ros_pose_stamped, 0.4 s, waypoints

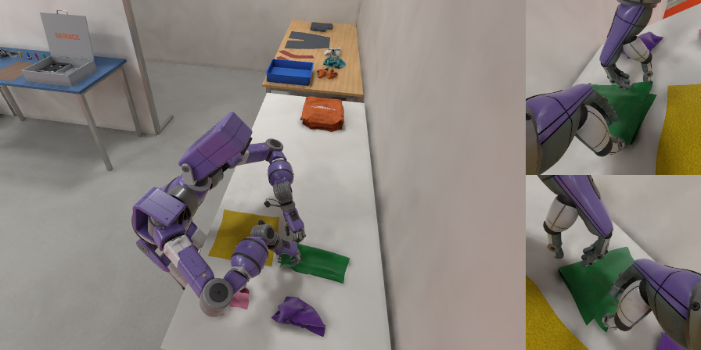R 464 37 848, 0 0 -100, 87 49 0, 32, tips 15 23 124, 21 70 126, 4 71 125, -12 71 122. L 445 148 852, 0 0 -100, -84 54 -1, 31, tips 15 -24 124, 21 -70 125, 4 -70 125, -12 -71 122. Base. Camera 659 -687 1956, -30 69 -66, 91 41 2
right_pose: {position: {x: 0.4641, y: 0.0370, z: 0.8480}, orientation: {x: -0.505, y: -0.863, z: 0.000, w: 0.001}}
right_gripper: {position: 0.0322}
right_thumb: {thumb_x: 0.0147, thumb_y: 0.0233, thumb_z: 0.1245}
right_index: {index_x: 0.0207, index_y: 0.0703, index_z: 0.1257}
right_middle: {middle_x: 0.0039, middle_y: 0.0706, middle_z: 0.1251}
right_ring: {ring_x: -0.0124, ring_y: 0.0713, ring_z: 0.1219}
left_pose: {position: {x: 0.4447, y: 0.1477, z: 0.8518}, orientation: {x: -0.482, y: 0.876, z: -0.003, w: 0.001}}
left_gripper: {position: 0.0314}
left_thumb: {thumb_x: 0.0149, thumb_y: -0.0235, thumb_z: 0.1242}
left_index: {index_x: 0.0209, index_y: -0.0698, index_z: 0.1252}
left_middle: {middle_x: 0.0041, middle_y: -0.0700, middle_z: 0.1250}
left_ring: {ring_x: -0.0124, ring_y: -0.0709, ring_z: 0.1217}
base: {forward: 0.0000, left: 0.0000, turn_left: 0.000}

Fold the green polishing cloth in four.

right_pose: {position: {x: 0.4706, y: 0.0222, z: 0.8188}, orientation: {x: -0.564, y: -0.826, z: -0.003, w: -0.001}}
right_thumb: {thumb_x: 0.0148, thumb_y: 0.0230, thumb_z: 0.1245}
right_index: {index_x: 0.0207, index_y: 0.0705, index_z: 0.1257}
right_middle: {middle_x: 0.0039, middle_y: 0.0702, middle_z: 0.1259}
right_ring: {ring_x: -0.0124, ring_y: 0.0712, ring_z: 0.1219}
left_pose: {position: {x: 0.4349, y: 0.1910, z: 0.8524}, orientation: {x: -0.482, y: 0.876, z: 0.003, w: -0.002}}
left_gripper: {position: 0.0322}
left_thumb: {thumb_x: 0.0148, thumb_y: -0.0228, thumb_z: 0.1244}
left_index: {index_x: 0.0209, index_y: -0.0705, index_z: 0.1249}
left_middle: {middle_x: 0.0041, middle_y: -0.0702, middle_z: 0.1250}
left_ring: {ring_x: -0.0124, ring_y: -0.0708, ring_z: 0.1217}
base: {forward: 0.0000, left: 0.0001, turn_left: 0.000}
